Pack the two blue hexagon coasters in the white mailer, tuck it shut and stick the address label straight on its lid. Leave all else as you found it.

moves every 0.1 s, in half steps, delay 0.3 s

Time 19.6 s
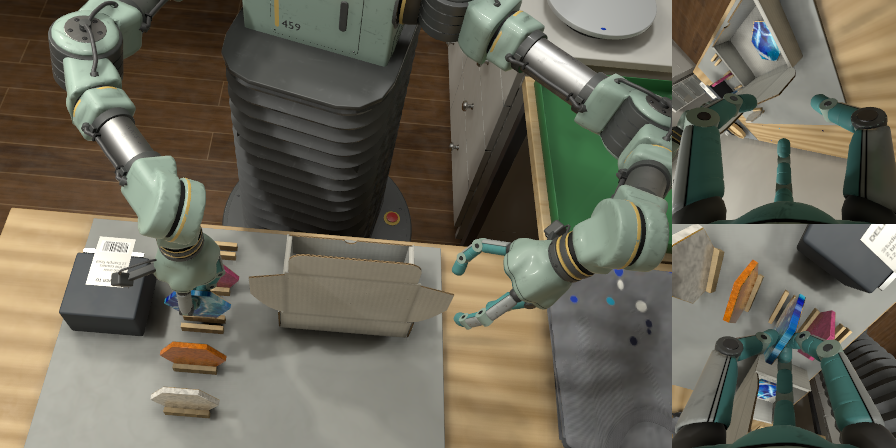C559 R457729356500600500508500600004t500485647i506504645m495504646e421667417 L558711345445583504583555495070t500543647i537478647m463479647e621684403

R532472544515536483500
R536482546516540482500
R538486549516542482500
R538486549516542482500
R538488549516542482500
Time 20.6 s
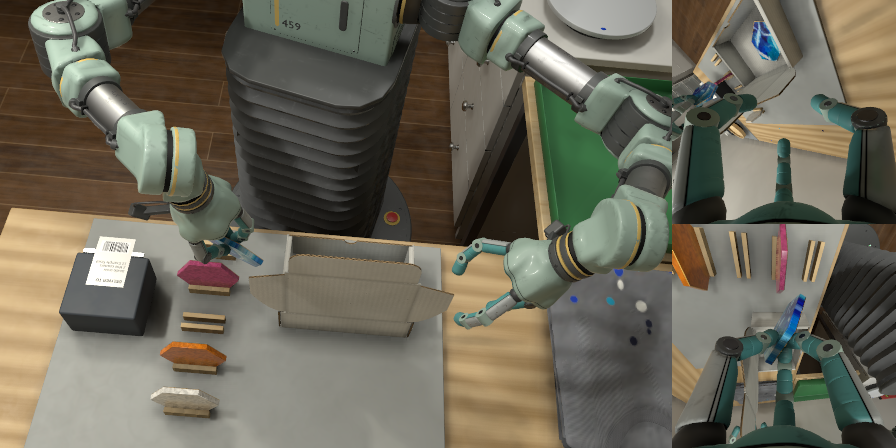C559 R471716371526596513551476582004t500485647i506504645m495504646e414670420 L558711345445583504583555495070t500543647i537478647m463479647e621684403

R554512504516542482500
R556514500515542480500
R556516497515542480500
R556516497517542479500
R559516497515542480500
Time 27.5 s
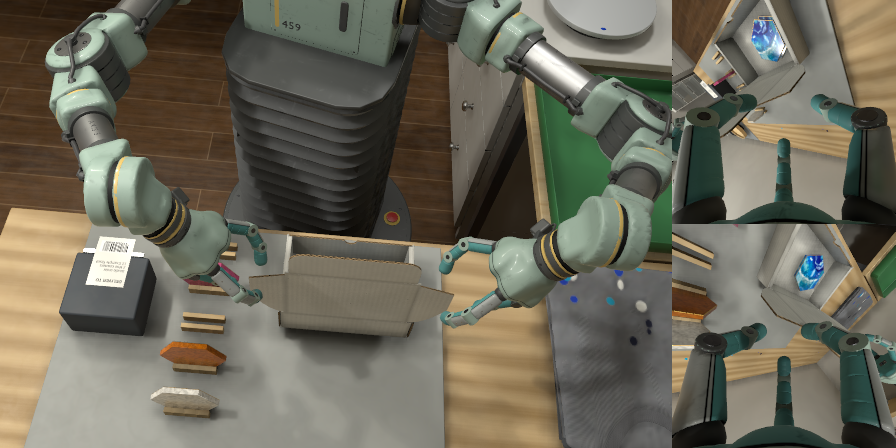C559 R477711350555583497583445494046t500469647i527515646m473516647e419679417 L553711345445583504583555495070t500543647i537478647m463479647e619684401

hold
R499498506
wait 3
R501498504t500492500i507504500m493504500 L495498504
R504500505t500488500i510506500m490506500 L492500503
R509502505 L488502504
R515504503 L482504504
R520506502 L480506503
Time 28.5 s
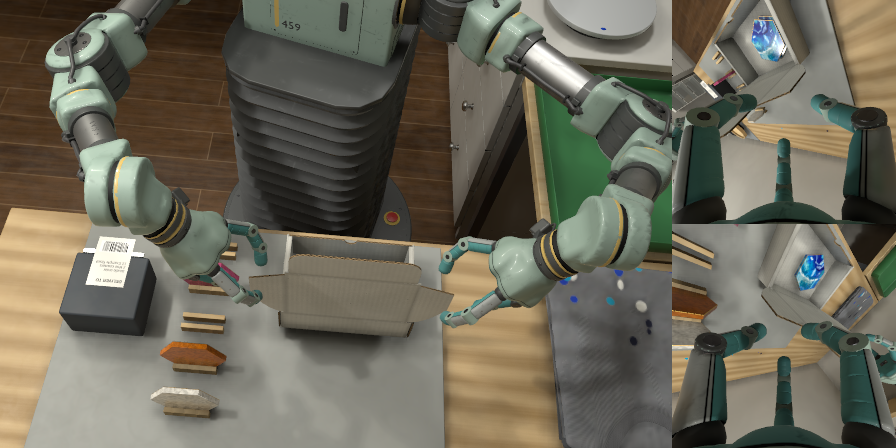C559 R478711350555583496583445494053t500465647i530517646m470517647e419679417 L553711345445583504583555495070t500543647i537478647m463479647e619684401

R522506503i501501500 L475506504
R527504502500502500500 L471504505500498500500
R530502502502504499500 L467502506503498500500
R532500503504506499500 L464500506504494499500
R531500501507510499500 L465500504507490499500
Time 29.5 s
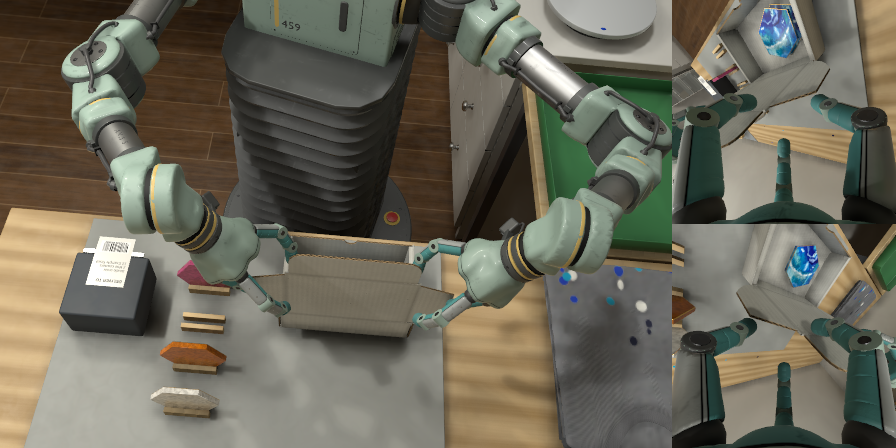C559 R487713350555583496582445485069t500457647i537521646m463521647e425680414 L543713346445583504584555504070t500543647i537478647m463479647e615686397

R492506516525538483500 L507506512528464513500
R494508518525536480500 L505506513529466518500
R494508518526534475500e474558513 L504506515529466521500t500501500
R498508517526530472500 L502508516529468523500
R498510517525528467500 L501508517528472526500i497499500
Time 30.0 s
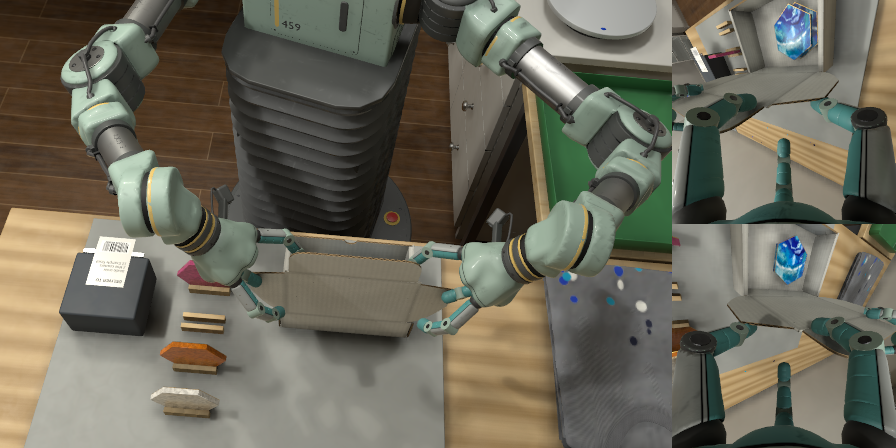C559 R487715351560580496570445455070t500458647i538521646m463521647e421685416 L543714347440580505576555535070t500542647i538479647m463479647e617689400

R502508519521522468500i496501500 L498508517525478529500t500502500
R504506518514516469500t500498500 L494506518518484529500i496499499
R512502519501504476500i495502500 L489502519504494525500i496499499
R515500519488494481500i495502500 L484498522491506517500
R520494522475484491500t500498501 L481494525477518513500t500502501i497498500
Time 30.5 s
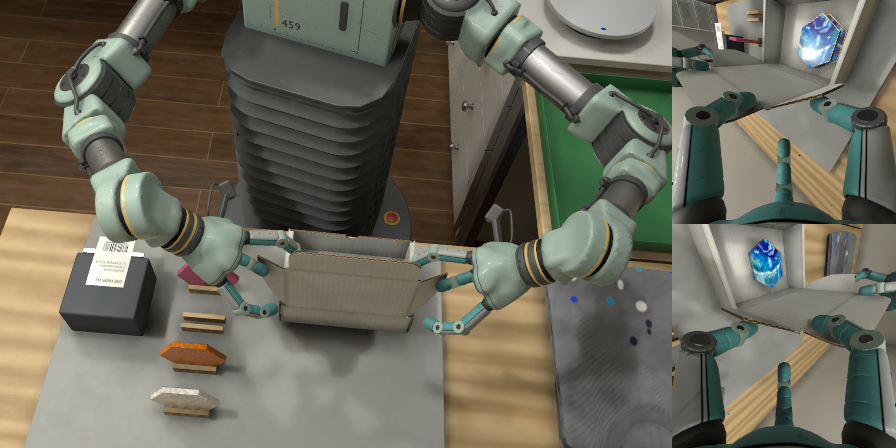C559 R487716353574567495547443433070t500458646i540520647m463521647e416698419 L543716349426567506556557560070t500542646i539479647m463479647e623694406

R523492523466476496500i497503500 L478492527468524507500
R524490524462472500500i499503500 L477492526462528507500i501500500
R524492521459470499500i500502500 L477490526458528505500t500499500
R523492523457470501500t500503500i502499500 L479492524458530505500t500497500i502501500
R523494523459472499500i503498500 L480492526458530505500
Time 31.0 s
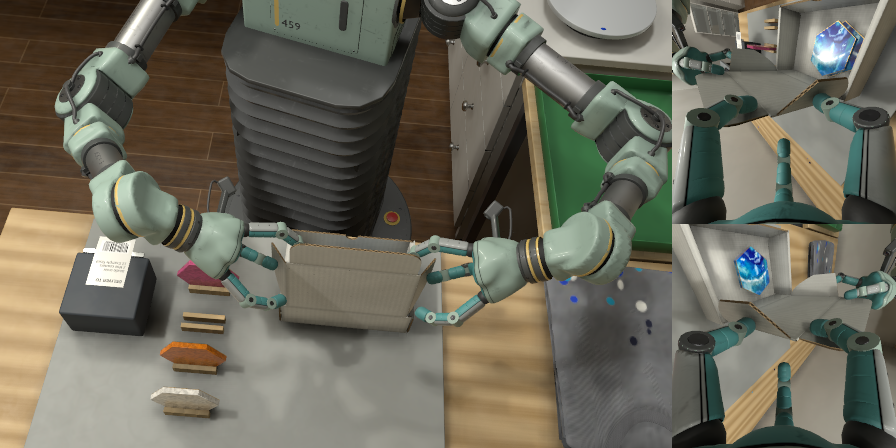C559 R490716357580559494547431444070t500454647i535522647m463521647e414704421 L540716354420559506554569549071t500546647i535478646m463479647e625696409

R520494525459474496500t500504500 L483494526462528510500t500496500
R517498528460476491500 L485498530463526514500
R512502534460476485500t500504499 L492502535465522520500t500495499
R508508542462478481500t500505499 L496508541464522523500
R504514550464478483500 L503514549466522522500t500496499
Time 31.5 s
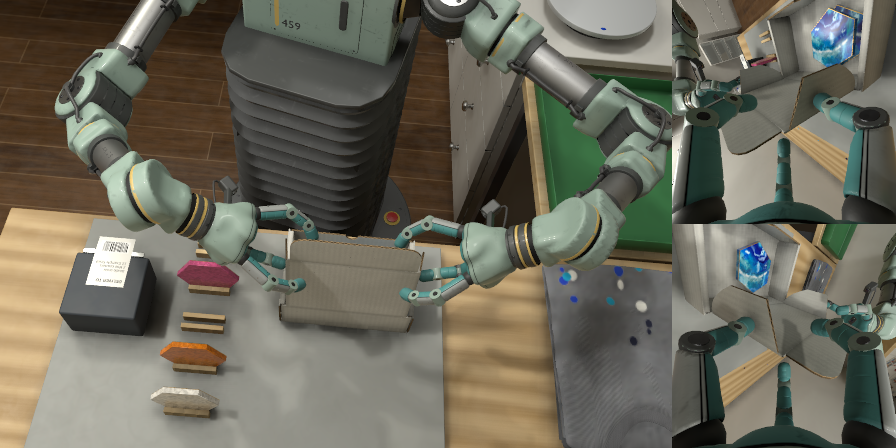C559 R495715361582557494555420476071t500455647i537521647m463521647e413706422 L537715358418557506557580516071t500546647i537479646m463479647e627696411

R502520554462478487500 L504520553464522518500t500496500
R502526554461478492500 L505524555461522512500t500497500
R501528553459478496500 L505528555460522511500
R499532551460478498500 L505532552459522506500
R500536548460478501500 L505536549461520505500
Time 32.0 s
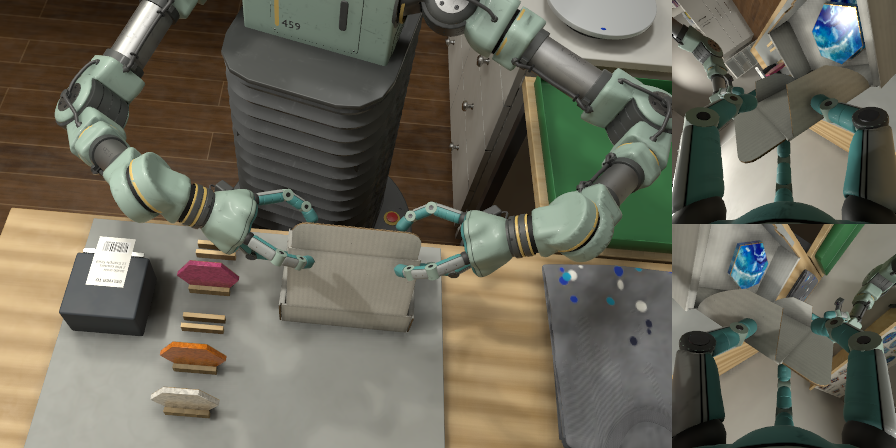C559 R496718370588547493548412507069t500458646i537521647m463521647e408717429 L537717367412547506546588487069t500542646i537479646m463479647e633696420

R499540547461478502500t500500501 L505538545461520502500t500500501
R499542544460478504500 L505542542461520502500
R498544540460478504500t500499501 L504544540462522500500t500502501
R497546535461478505500t500499500 L506546536462522500500t500502500m502501500
R495544529465482504500t500499500 L506542531463520498500
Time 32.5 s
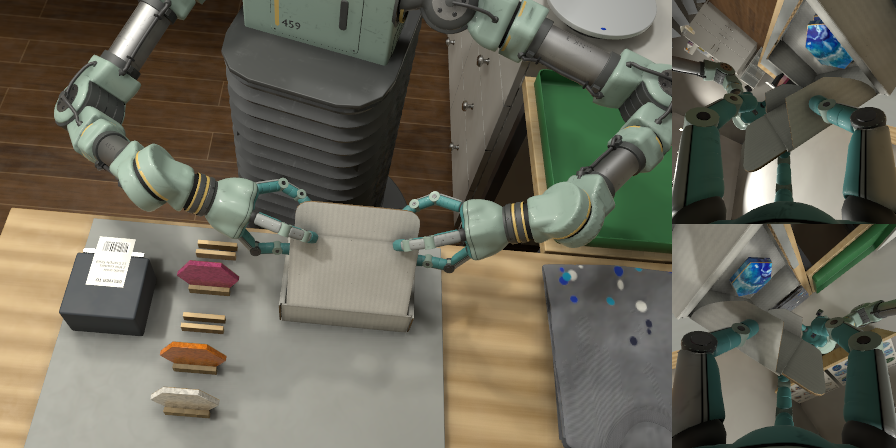C559 R495725380589545493544419538068t500459646i537521647m462522647e404725436 L539725376411545506538581456069t500541647i537479646m462478647e637692427

R494538525471484505500t500498500m501499500 L509538524469516499500m502502500
R489526519478488504500 L511526517479512499500t500501500
R485516514487492503500 L514516512487508500500
R486506508493496501500 L512506506
R489502506t500499500 L511502504497502500500m503501499
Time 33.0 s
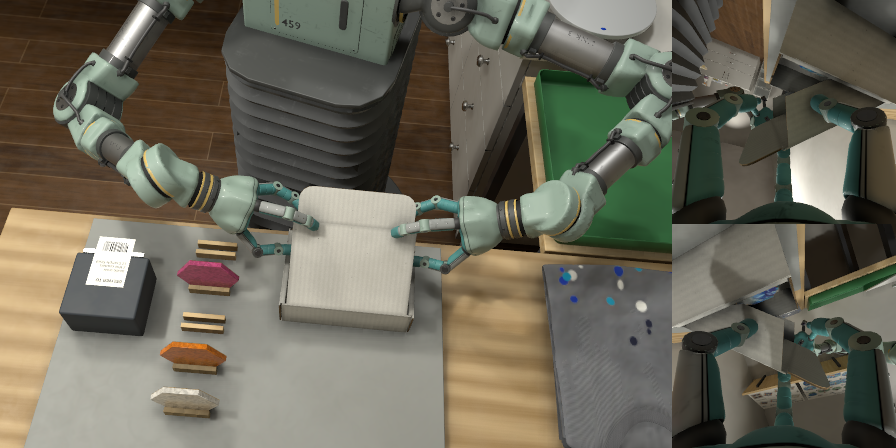C559 R495734386588547494540433563070t500458647i537521647m462522647e401729442 L541734382412547506531566432070t500543647i537479646m462478647e639689430

R492500503
hold
R497498502
Rt500501500
Rm502499499
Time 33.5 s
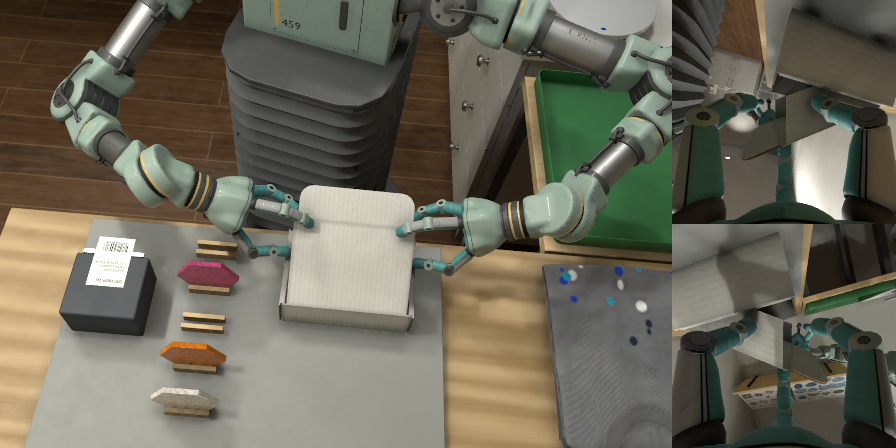C559 R493736387588547494539437567071t500456647i537521647m462522647e399730443 L543736383412547506529564428071t500543647i537479646m462479647e639688430

Lm504501500
hold
Rt500496500i504502500m499501500
R494494505t500487500i511507500m490506500
R489490506t500483500i515509500m483510500
R481482508498498501500m486508500
R475472510496498501500m493504500
R475454507492496503500m499501500 Lm504501500
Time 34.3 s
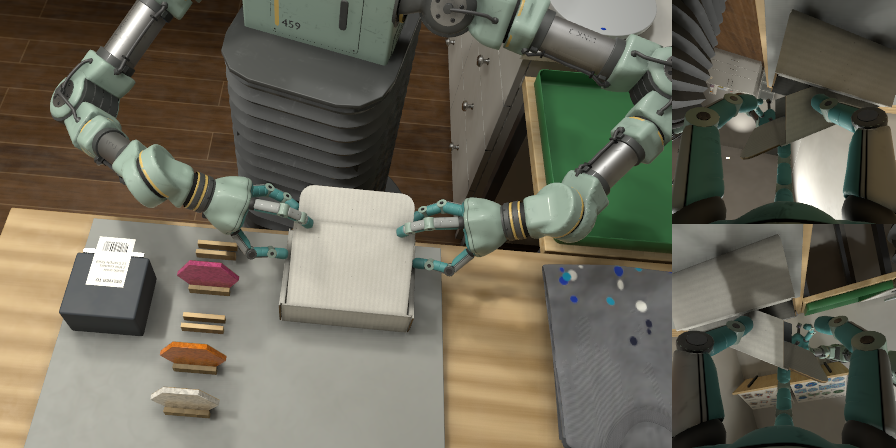C559 R492736387588547494539437567090t500446647i546527647m454526647e399729444 L543736383412547506529564429070t500543647i537479646m462479647e639688430

R480438503487492505500
R493422498481486508500 Lm505501499
R511412494473482511500e510442454
R534412491469480512500
R551418491466478512500 Lm504500499
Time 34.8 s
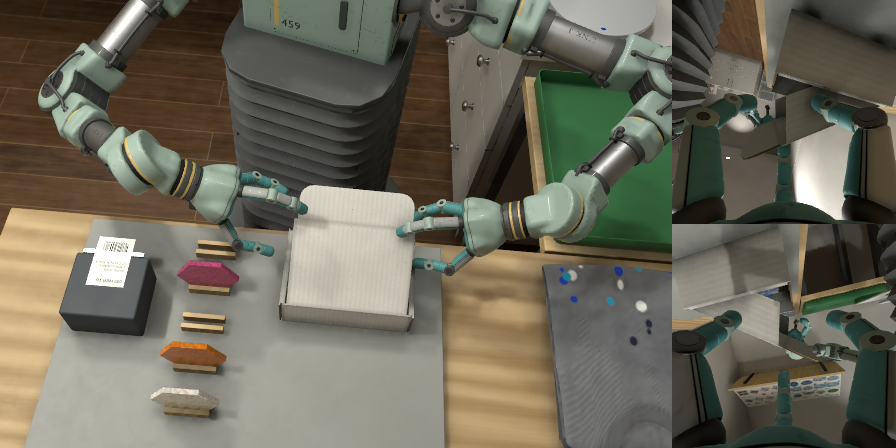C559 R488726388587550494538442572105t500440647i552530647m447531647e395723442 L543736383412547506529564429070t500543647i537479646m463479647e639688430

R569432491466478512500
R583448493469480512500
R590464495473484511500
R590476495479486509500 Lm504501500
R579486497485492507500
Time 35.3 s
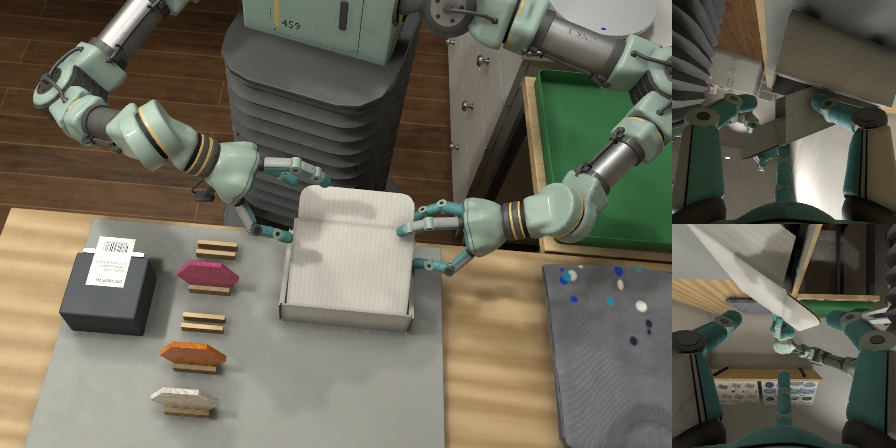C559 R498711385583556495530464588105t500440647i552530647m447531647e403710430 L543736383412547507529564429070t500543647i537479646m463478646e639688430

R566492497491494502500
R548496500496498501500
R531498501
R515498503
hold
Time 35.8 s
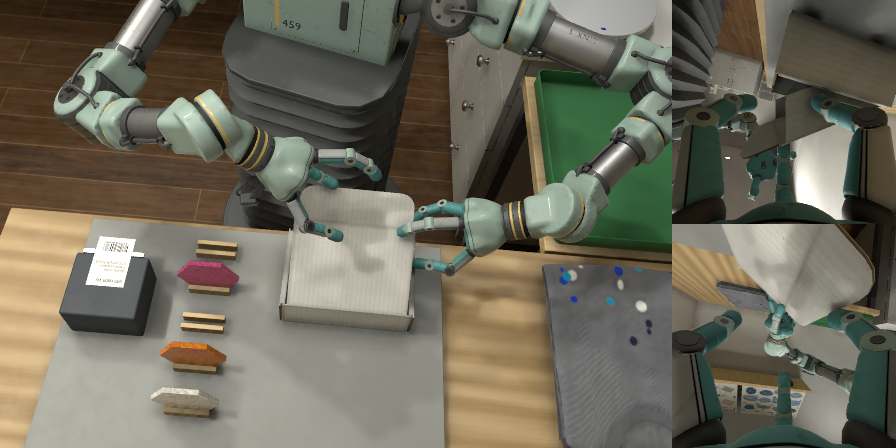C559 R515708384581559495524475594105t500440647i553531647m447531647e414705421 L543736383412547507529564429070t500543647i537479646m463478647e639688430

hold
R500498503
Lm503502500
hold
Lm503501499
Lm503501499
R497496502
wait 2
R498500501 Lt500502500i503498501m500499500
R500506500497500500500
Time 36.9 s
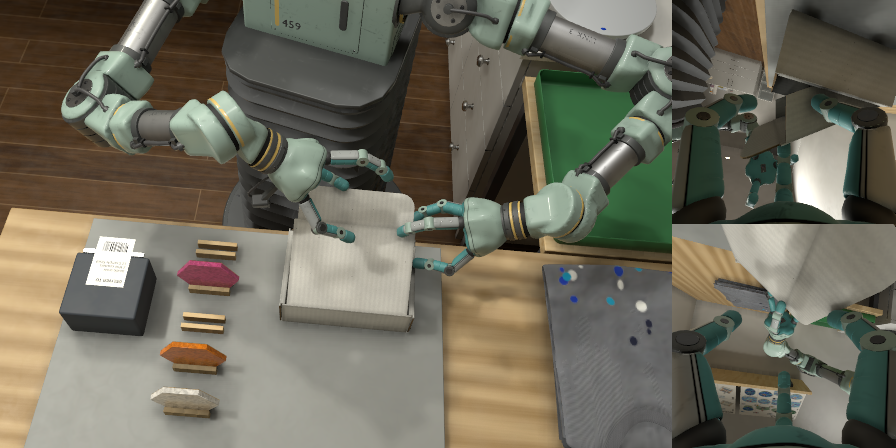C559 R517709384581559495525475594105t500440647i553531647m447531647e416705421 L543736383412547507529564429070t500543647i537479646m463479646e639688430

R500514500497498500500 Li502499500m500499500
R500518500494496499500 L502496503m500499500
R500518500493494501500 L511490504m500499500
R501514502493494501500 L524480504497500500500m499499500
R502510506493494501500 L533466500495504497500
R503508510490494500500 L534454491491510492500
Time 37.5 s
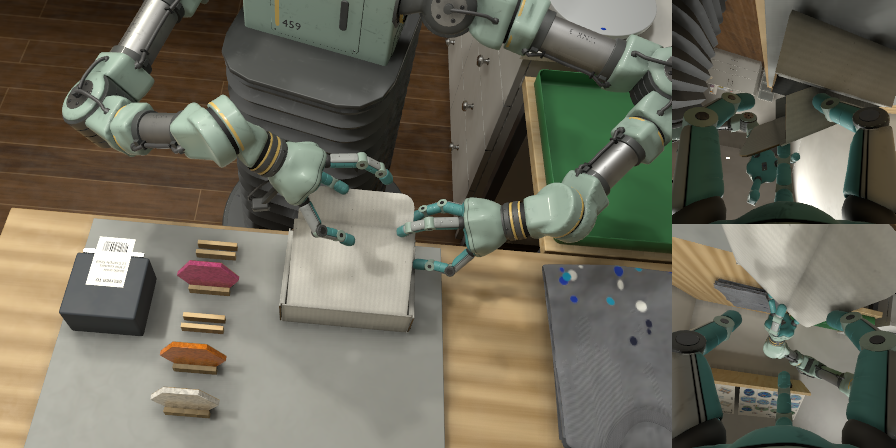C559 R517711383581559495523476594105t500440647i551531647m447531647e416707421 L543736383412547507529564429074t500545647i539477647m462478646e640687431

R504510515488492501500i502499500 L521444476489518486500m499500500
R504512518485490504500 L506442462484522480500
R504518522482486504500 L484454447480526475500
R507524525479484506500i503500500 L466468438479528473500
R508528529477482506500 L449482431478530472500
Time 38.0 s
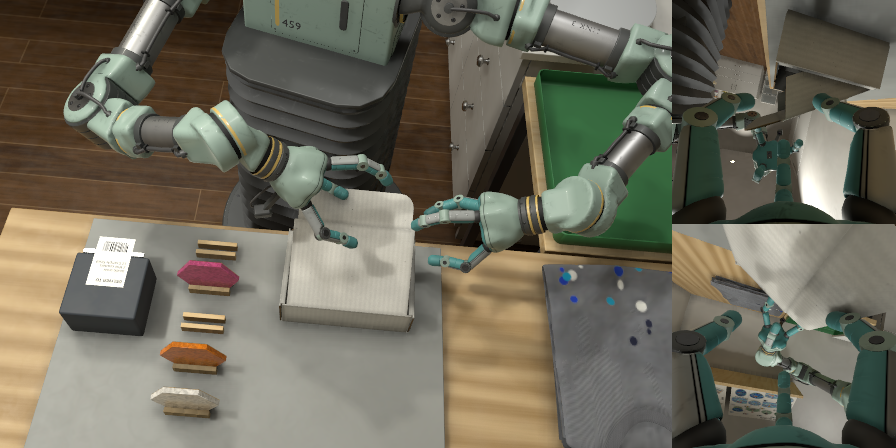C559 R517714384580559495519483597104t500440647i551530647m447531647e416708421 L549728381415552510527559424074t500545647i539477647m461477646e639686431

R509530531476482509500 L438492427478530472500
R509530531476482509500 L432498429478530472500
R508528529476482509500i503500499 L429502432478530472500
R508524527479484506500i504500499 L426506438477530470500
R504520522484486505500 L424512442477530470500
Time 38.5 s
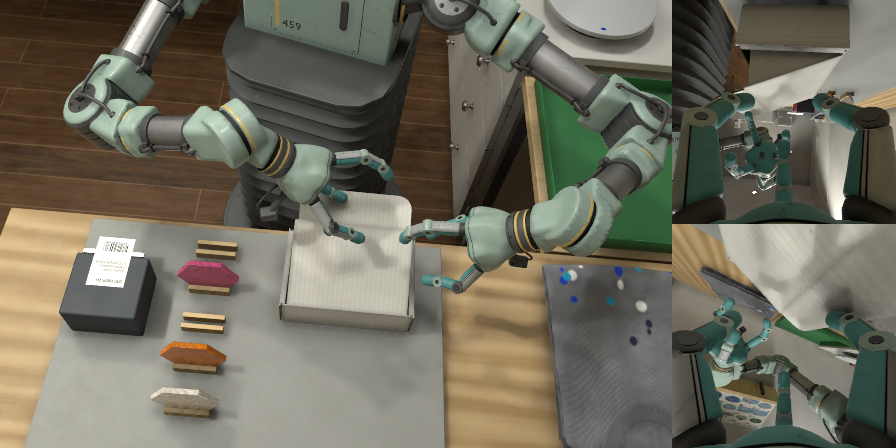C559 R519719389578562495508498600104t500440647i551530647m447531647e415709422 L541724367430569517519541411075t500545647i539477647m461477646e623702408

R504518518485488504500 L422518449475530471500
R503516513487488503500i504501500 L420524453476530473500
R503516513487488503500 L420532459476530473500
R503516513488488504500i504502500 L420538463478530472500
R503516513488490504500 L425546472478530472500
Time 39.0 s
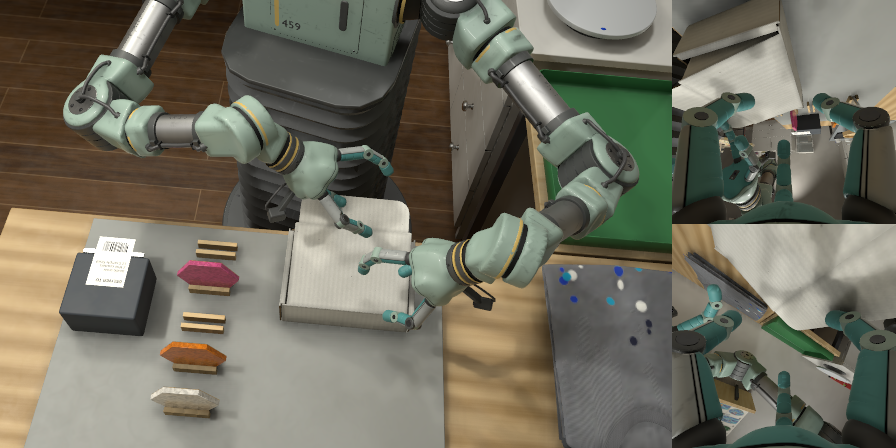C559 R521725393576565495497512599104t500440647i552529646m447531647e415710422 L526727354449584518505523403075t500545647i539477647m461477646e602698390

R503516513488490504500 L430552481476530473500
R504516515490490503500 L443556492480526478500
R502516516488490501500 L457556501484520482500
R502516516488490501500 L474548505489512489500
R503516513487490503500 L486538511
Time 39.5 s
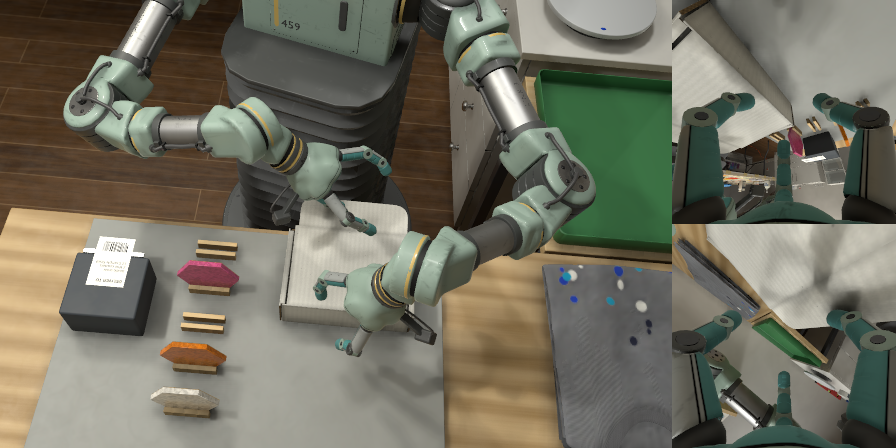C559 R521729396574567495488520597105t500440647i553530646m447531647e415711423 L511737347471595512486509401075t500545647i539477647m461477646e583695380

R503518513488490504500i502502500 L493524511
R503522513490490503500 L497516510
R501530512491490502500i501502500
R501538512491492502500 L501502504500500500500
R500544510491492502500i501502500 L500498503
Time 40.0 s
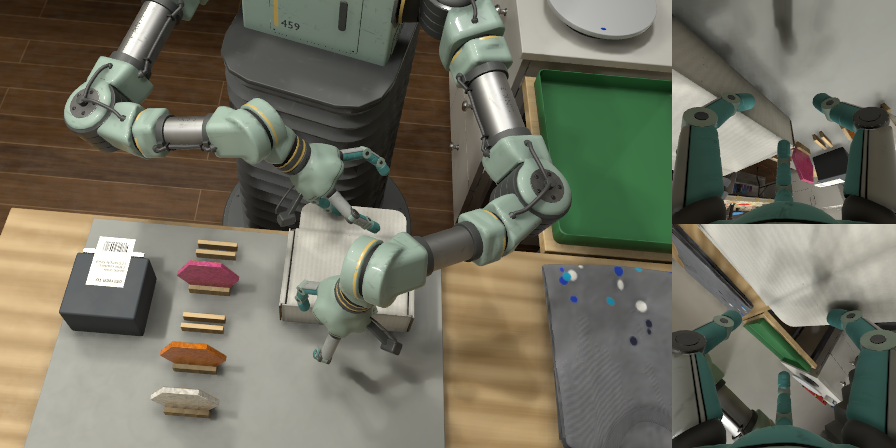C559 R522732398573568495481528594106t500440647i554530647m447531647e415712423 L507746348478597508480504402075t500545647i539477647m461477646e579698380

R501550512492494499500i503503500
R501552512493494498500
R500550510493494498500i509505500
R501540507494494499500i511505500
R499528506i513504500 Lm500499501
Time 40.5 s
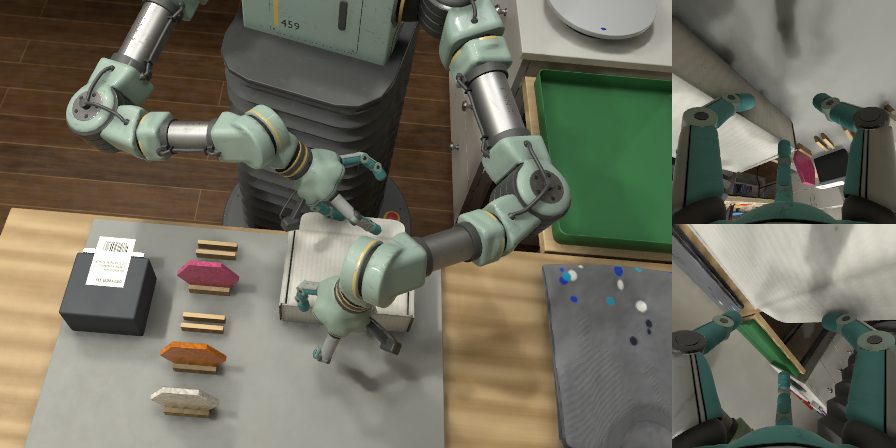C559 R522740400572569495475533591101t500440647i546528646m447531647e415716425 L507747348478597508480504402074t500545647i539477647m461478646e579699380

R500514503497498500500i512502499 Lm500498501
hold
R499500498i507498499
Ri506496499
Ri505495499
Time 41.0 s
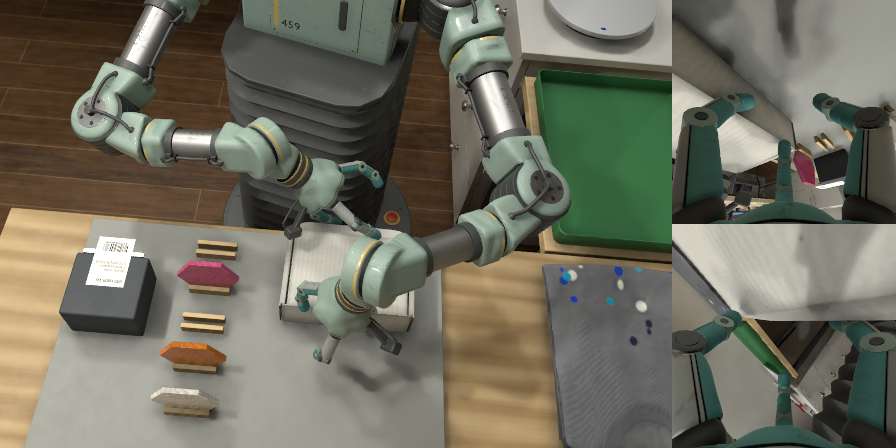C559 R523747401573569496472536589107t500440647i554535647m447531647e415720426 L507747348478597508480504402075t500545647i539477647m461478647e579699380

Ri505495499
Ri504495499
R498496497i504495500
R496490495i503495500 L498500504m500497500
R497482492i503494500 L499500506500502500500
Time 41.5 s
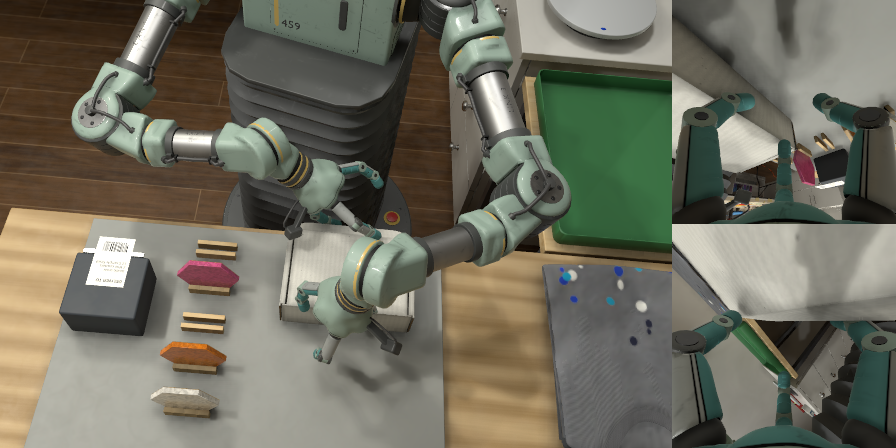C559 R523747401573569495472535589107t500440647i554533646m447531647e415720427 L507747348478597508480504402075t500545647i539477647m461478647e579699380

R499470488497500500500 L499500508
R499462486 Lm499496500
R499454483i502493500 Lm499494500
R498454481497500500500
R498454478i501492500 Li500498500m499492500
R497456474i500492500
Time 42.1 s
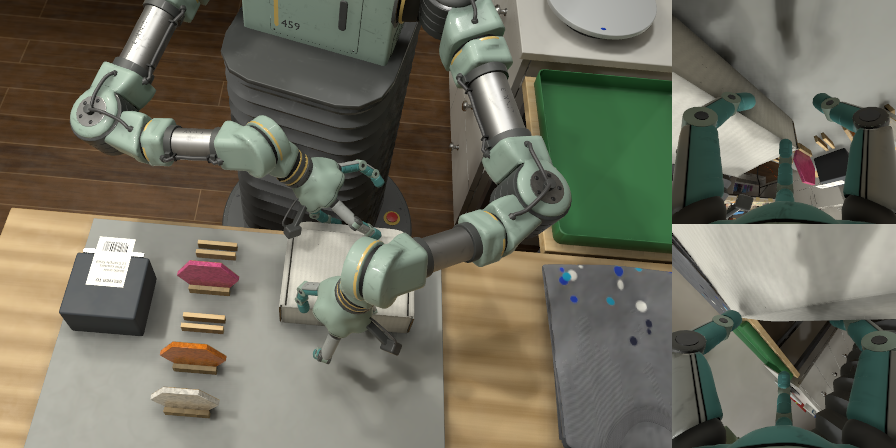C559 R522744400573569495473535590107t500440647i555533646m447531647e415717425 L507747348477597508479504402073t500545647i539478646m461481646e580699380

R498460471 Lm498491501
R498466468497498502500i499493500 Lm498490501
R501474466498498507500i499494500 L499500508500502500500i500498501
R504482466498498514500i499495500 Lm498489501
R507490469499498521500i500496500 Li500498500
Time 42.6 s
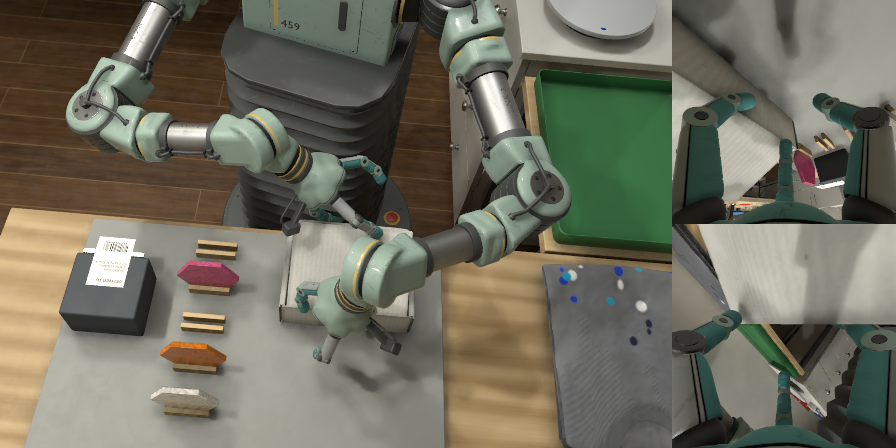C559 R522736396572569494473535590106t500440647i554529646m447531647e416711422 L507747348478597508479504402073t500545647i539478646m461481646e580699380

R510498477501500530500i500497500 Lm498489500
R515504486501500537500
R518510494502500544500i500498500
R519514498503498549500 Lm498491500
R520518500504498550500t500502500i501498500 Li500501500
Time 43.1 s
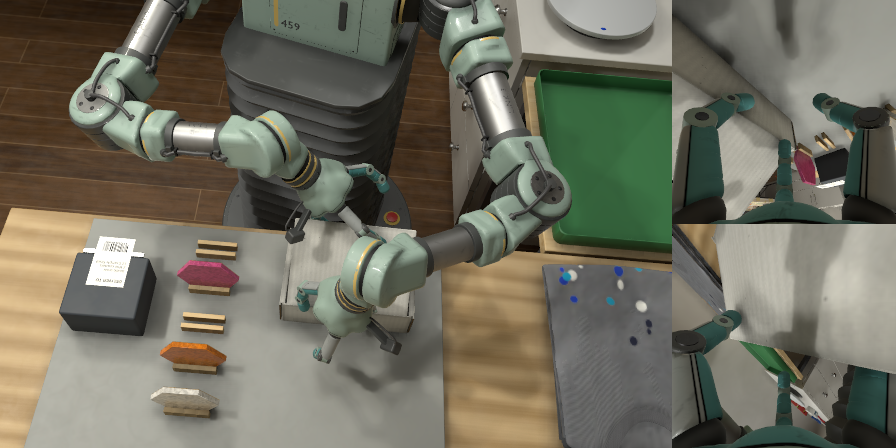C559 R523734389563578495469531590105t500439647i552528646m447531647e423700416 L507747348477597508479504402075t500545647i539476647m461478647e580699380

R517518499504498550500
R514518502504502548500t500502500
R511518504506508541500t500502501i503496501 Lm499494501
R509518508509518531500i504494501 Lm498495501
R504516512510528520500
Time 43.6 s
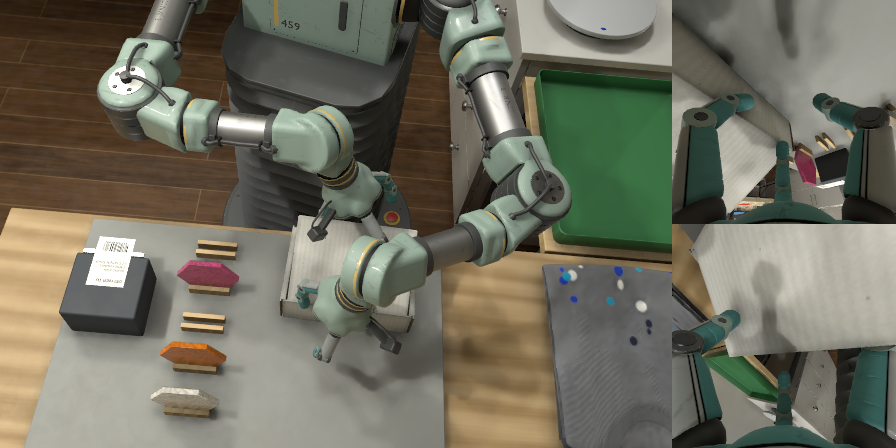C559 R526738389534594497461517591104t500440646i550532646m447531647e440684411 L507747349477597508479504402076t500545647i539477647m460475646e580699380

R500514516510532510500t500499501i503493500 Lm499496500
R495516519510530503500t500499500
R496520521507522499500t500499500i500500499 Lm500497500
R496524518505516496500i498503499 Lm500498500
R497524515t500502500i498504500 Lm500499500
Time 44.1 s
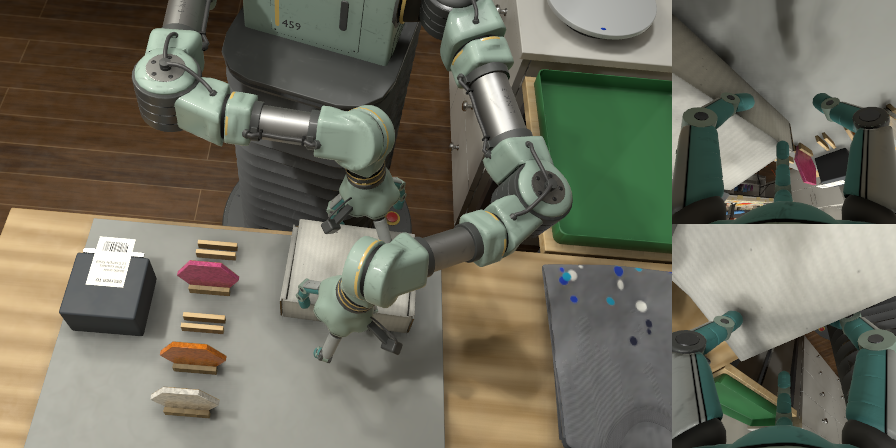C559 R527741391518598498474507596105t500440647i554527647m447531647e448682410 L507747348477597509479504402077t500545647i539477647m459474647e580699380

R496520511503506498500i499503500
R496514508t500504500 Lm500500501
R497508505502502499500t500505501
R498504504t500506501 Lm500500501
Lm500501500
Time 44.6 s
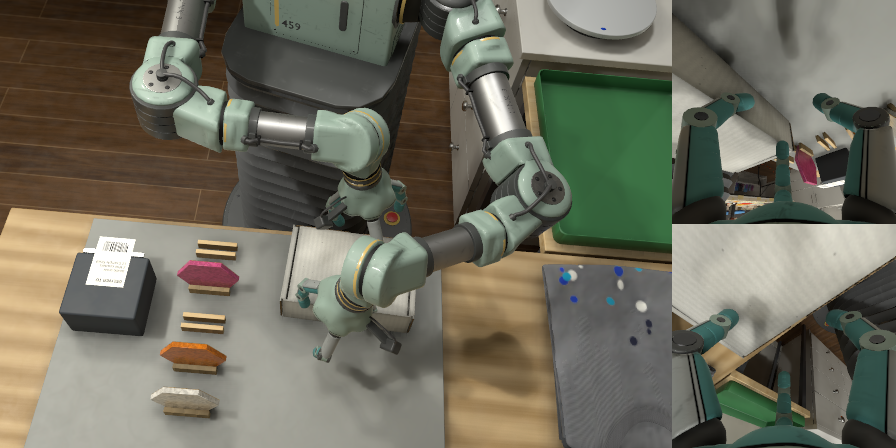C559 R527745393520598498483506598107t500436646i552530647m447531647e446686410 L507747349477597509479504402076t500545647i539477647m460475646e580699380

Rt500506501
hold
Rt500507500i496498500m504498500 L498498501499500498500t500496500i497502500m503503500
R499496506t500513500i490494500m510494500 L498494501t500488500i490506500m510507500
R498490507503502500500i490494500m510494500 L499488498t500488500i490506500
R493478508506504498500t500511500i490494500m510494500 L503478498498502501500t500487500i490506500m510507500
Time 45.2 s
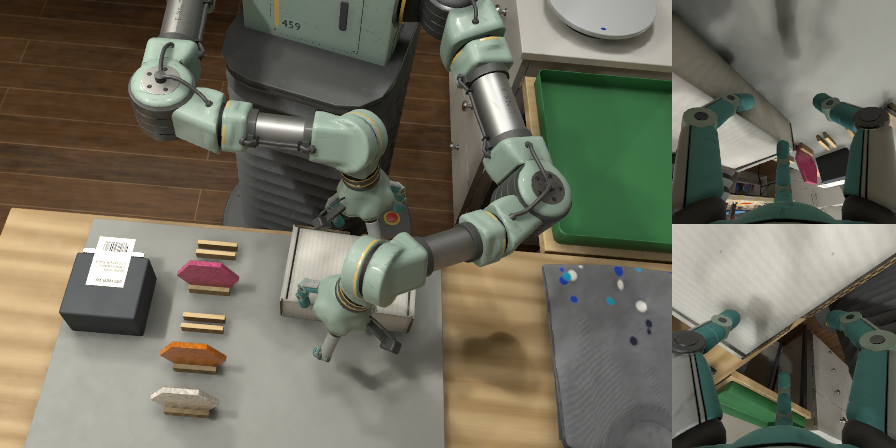C559 R527746393521598497484506598105t500438647i552530647m448530647e446686410 L507747349477597509478504402075t500544647i539477647m460476647e580699380

R487466505506508495500t500506500i490494500m510494500 L506466498500504503500t500487500i489506500m511507500
R475454507509514488500t500504500i490494500m510494500 L514456505499510508500t500487500i489506500m511507500
R465448510512520483500t500507500i489494500m510494500 L523454510500516513500t500487500i489507500m511507500
R453446511516526478500t500511500i489494500m510494500 L536454517498522520500i489507500m511507500
R446448515519530475500t500512500i489494500m511494500 L544456521499528524500t500494500i493504500m510506500
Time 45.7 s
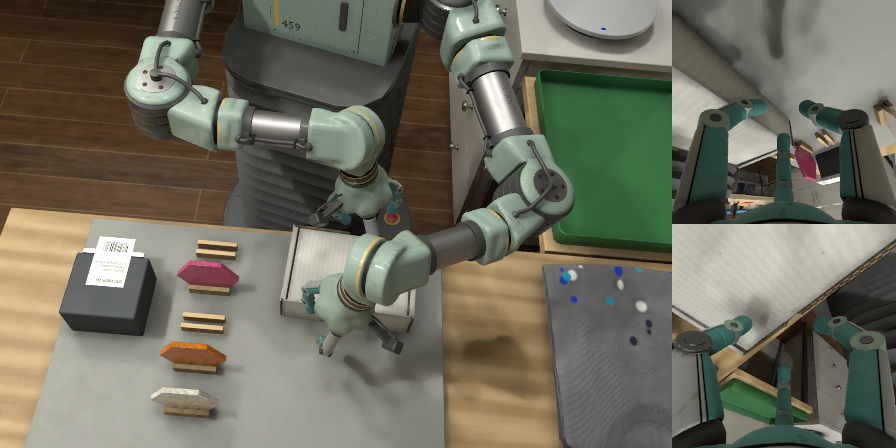C559 R525742394523597500488503599072t500452647i536521647m463521647e443685411 L508743348476597509476504403037t500524647i524486647m475485647e580696380

R440452514520532474500t500512500i491495500m510494500e407538524 L552460528499530528500t500496499i495503499m506503499
R438456515522534473500t500513500i495497500m505497500e407546530 L555462528501532530500i497502498m503502498
R434464513522534473500t500505500i499499500e409556536 L555462528501532530500t500493497i491505496m507504496
R430472514522534473500t500504499i493496498m507496498e405556544 L552464528499532528500t500498499i498501499m503502499
R424484514521534471500t500504500i499499500m502499500 L545468525500530526500t500496498i494503497m507504497
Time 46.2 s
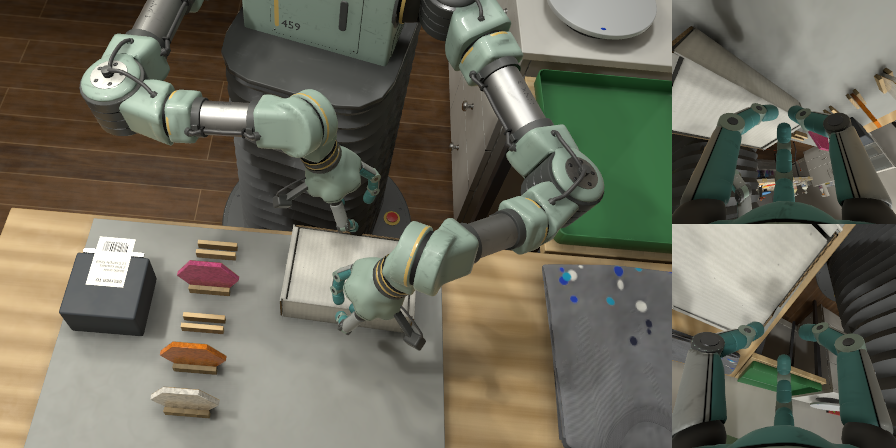C559 R515731396540591505508491599039t500470647i522513647m477513647e425690414 L517734352462592514458497409013t500513646i513492646m487493646e594696385

R421490513521534471500t500506498i495497498m505497498 L537474522500524520500t500493497i491505495m510506495
R421496513521534471500t500502500i502501501m499501501 L525480516501516514500t500493497m509505495
R420498512522534473500 L515486509502510509500t500505502i504498503m495497503
R420498512522534473500t500499501m498501501
R420498512522534473500i501501500 L502496503
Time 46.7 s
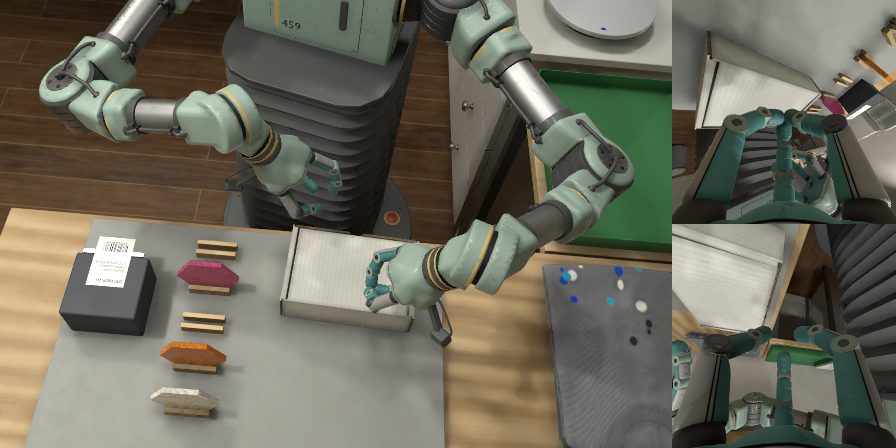C559 R500728399560580505529473592028t500477646i519510646m481511646e405702426 L526728357451584523442488419000t500508644i506496643m494497643e604696391

R421498513521534471500
R421498513521534471500
R421498513521534471500
R421498513521534471500
R421500513521534471500
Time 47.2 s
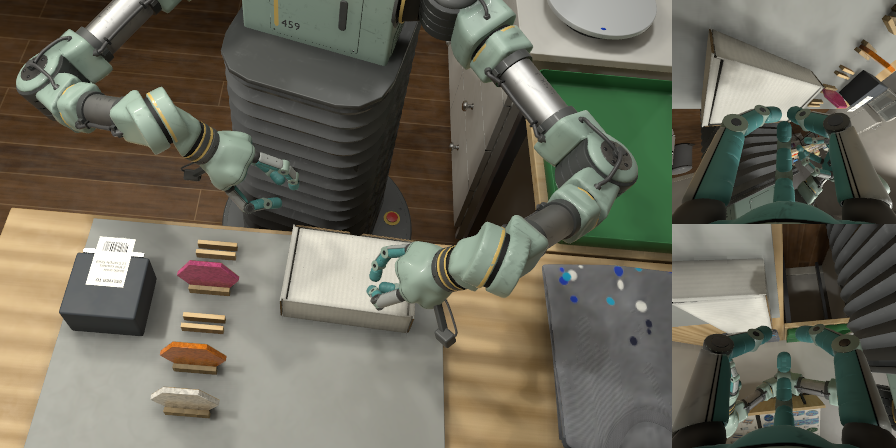C559 R484727401575566500542452577032t500476647i521512646m480512647e390714443 L527727357450583525441488420010t500513646i510494646m489494646e605695391

R421500513521534471500
R423500512522534473500
R423500512520534474500
R425504508519534472500
R425508505521534471500
